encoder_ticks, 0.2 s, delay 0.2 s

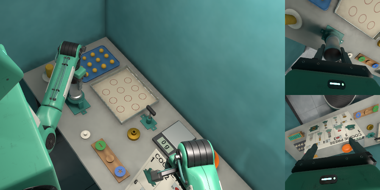R joints 65 50 -73 124 -105 97 -109, 458 -201 397, 0 0 -100, 0 100 0, 110. L joints 9 -11 48 106 -15 -104 157, 384 464 152, -1 0 -100, 46 -89 0, 52. Torso joints 897. Base. Camera 131 -398 1281, 35 48 -80, 87 -48 9
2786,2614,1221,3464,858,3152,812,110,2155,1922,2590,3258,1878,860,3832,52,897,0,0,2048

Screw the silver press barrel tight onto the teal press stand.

2786,2613,1221,3464,858,3152,813,110,2105,1970,2527,3260,1950,850,3656,41,897,0,0,2048
